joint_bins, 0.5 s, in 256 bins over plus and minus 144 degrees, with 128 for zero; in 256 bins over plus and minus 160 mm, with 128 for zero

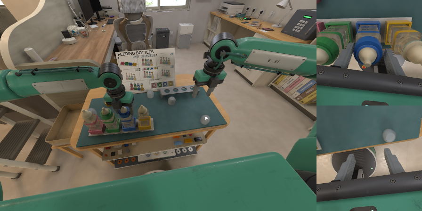R joints 110 61 -99 125 -77 92 -118, 459 -272 939, 1 0 -100, 1 -100 0, 61. L joints 97 36 -95 120 94 -86 69, 468 102 864, 0 0 -100, -25 -97 0, 63. Torso joints 500. Base. Camera 131 -13 1287, 64 -10 -76, -15 -99 0

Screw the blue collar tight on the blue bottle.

128 128 128 128 128 128 128 141 129 128 127 128 128 129 183 147 126 128 128 128
